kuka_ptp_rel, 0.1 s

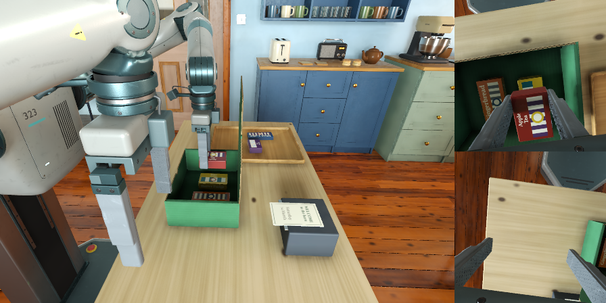R joints 120 56 -94 115 114 -102 60, 491 -311 236, 0 0 -100, 0 100 0, 128. L joints 119 23 -113 113 111 -71 82, 516 67 103, 0 0 -100, -1 100 0, 57. Torso joints 544. Base. Camera 615 -570 497, -4 87 -50, 100 5 1

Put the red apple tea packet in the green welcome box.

R: PTP_REL {A1 0.00, A2 0.02, A3 0.00, A4 0.05, A5 -0.01, A6 0.02, A7 0.02}
L: PTP_REL {A1 -0.82, A2 -0.26, A3 -0.84, A4 0.26, A5 -1.23, A6 1.03, A7 0.59}
L: GRIP(55.7)
